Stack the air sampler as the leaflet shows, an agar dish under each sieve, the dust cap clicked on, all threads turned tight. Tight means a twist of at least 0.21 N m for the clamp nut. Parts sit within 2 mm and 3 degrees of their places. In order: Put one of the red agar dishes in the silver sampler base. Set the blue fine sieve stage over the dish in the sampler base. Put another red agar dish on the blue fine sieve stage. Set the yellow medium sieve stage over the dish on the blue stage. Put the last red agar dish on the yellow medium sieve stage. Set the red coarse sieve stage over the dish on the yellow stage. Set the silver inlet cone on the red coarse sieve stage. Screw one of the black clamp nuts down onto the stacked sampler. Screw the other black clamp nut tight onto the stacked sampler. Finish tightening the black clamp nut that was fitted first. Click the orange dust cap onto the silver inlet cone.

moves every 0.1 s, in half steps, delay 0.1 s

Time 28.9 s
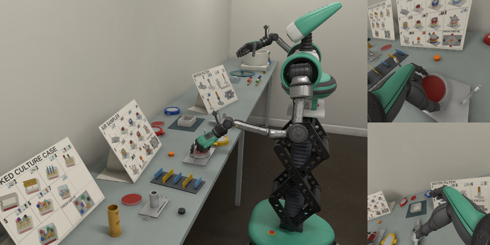C521 R601594808447558438424500565096t515488623i521606624m504606625r487607622l472604602e712620818 L520691652482591538591500542058t514502624i515404625m506455562r490457556l478458551e634657626

Lt500501500i500499500
Lt500502500i500498500
Lt500502500i500498500
Lt500505500i500494500m500501502r500501501l500501501
Li500495499m500501506r500501502l501503503
Li500497500m500500507r500502506l500501504
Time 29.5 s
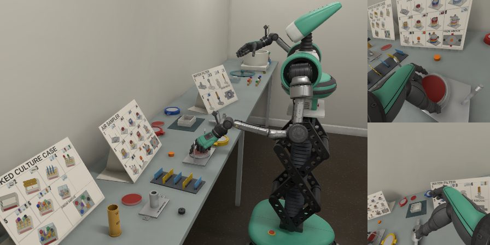C521 R601594808447558438424500565096t515488623i521606624m504606625r487607622l472604602e712620818 L520691651482591538591500542067t514509624i515397624m506456565r490458557l478459552e634657626

Lm500500506r500501504l501502504
Lt501500500m500500506r500501506l501501505
Li500501500r500501505
Lr500501503
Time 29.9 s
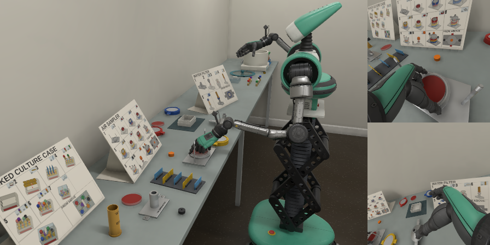C521 R601594808447558438424500565096t515488623i521606624m504606625r487607622l472604602e712620818 L520691651482591538591500542068t515509624i515396624m506456572r490459563l479461557e635657626

Lm500500501r500500502l500500502
Lr500500501
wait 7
L500498500
L500494500
L500488500
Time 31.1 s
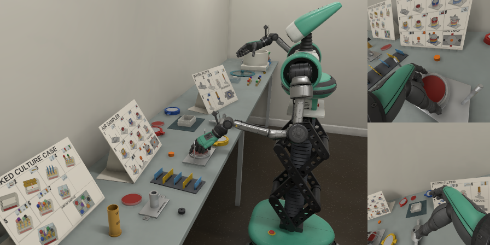C521 R601594808447558438424500565096t515488623i521606624m504606625r487607622l472604602e712620818 L520691651482591538591500542068t515509624i515397624m506456574r490460566l478461560e635657626

L500480500
L500472500
L500460500
L503454501
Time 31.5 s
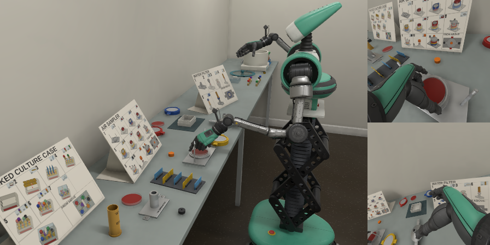C521 R601594808447558438424500565096t515488623i521606624m504606625r487607622l472604602e712620818 L520686651482591538591500542068t515509624i515397624m506456574r490460566l478461560e634657625

L511456507506508500500
L521460512513518500500
L531464517515524501500
L536466519520526502500
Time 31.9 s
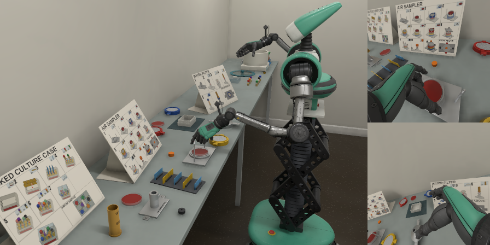C521 R601594808447558438424500565096t515488623i521606624m504606625r487607622l472604602e712620818 L524677654485588545594498534068t515509624i515397624m506456574r490460566l479461560e634655623

L537468521522528501500
L538468523522530501500
L538468523520530502500
L537470521520530502500
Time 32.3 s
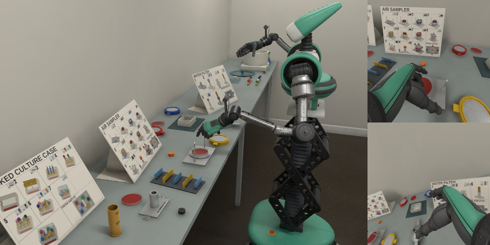C521 R601594808447558438424500565096t515488623i521606624m504606625r487607622l472604602e712620818 L532670659495580559599495514068t515509624i515397624m506456574r490460566l479461560e638653618

L535470521522530501500
L536470523521530499500
L536470523522528501500
L536472523522528501500
